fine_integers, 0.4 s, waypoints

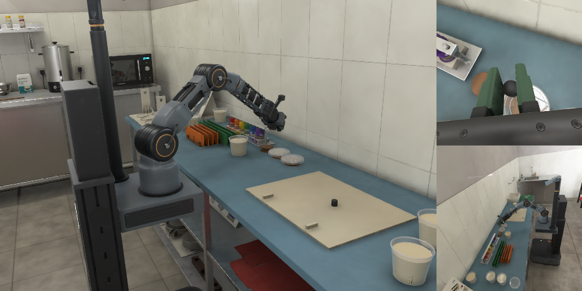R 714 241 946, 70 43 -57, 53 -85 0, 18. Base. Camera -252 -1195 1390, 39 87 -30, 91 -42 -4
71433,24054,94568,-24796,-7108,-12987,1848,0,0,0

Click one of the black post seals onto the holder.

71745,35878,94603,-23684,-8820,-12449,0,-2,0,4
